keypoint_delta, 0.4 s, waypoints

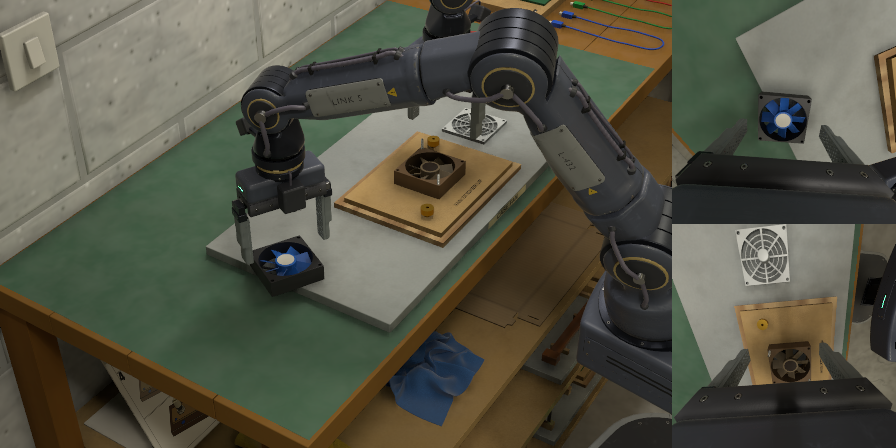R 133 875 1455, 0 100 0, 82 0 -57, 100. L -104 912 1207, 0 100 0, 90 0 44, 104. Base. Camera 986, -2 59 81, 100 4 0

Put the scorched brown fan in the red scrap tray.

R476523452500499500500499501 L500500500 B500500500
